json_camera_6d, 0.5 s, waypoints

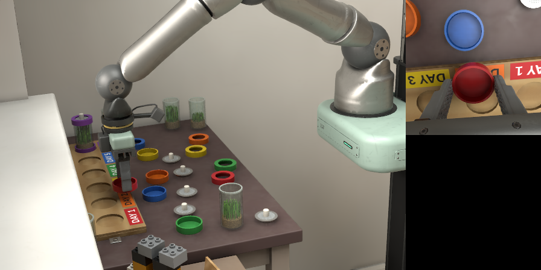R -173 99 1455, 5 93 36, 27 33 -90, 54. Camera 659, -5 -93 -36
{"arm": {"position": [-0.173, 0.099, 1.455], "rotation": [0.960, -0.147, 0.238, 0.274, 0.331, -0.903], "gripper": 0.054}}

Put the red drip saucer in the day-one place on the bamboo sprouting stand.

{"arm": {"position": [-0.192, 0.146, 1.368], "rotation": [0.960, -0.144, 0.240, 0.275, 0.330, -0.903], "gripper": 0.051}}
